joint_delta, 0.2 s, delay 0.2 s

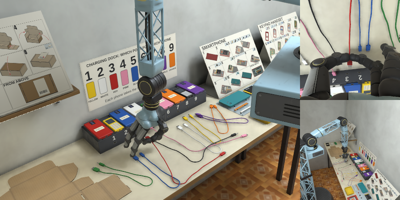R joints 1 66 0 111 2 -4 -65, 634 -14 60, 12 0 -99, 47 88 5, 0, tips 0 -11 158, 30 97 175, 0 8 161, -30 97 175. Torso joints 794. Base. Camera 16 808 822, 52 -71 -48, -83 -55 -8

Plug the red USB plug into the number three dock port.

R537530496387440617407500t500510494i500498501m500484490r500499501 B500500500
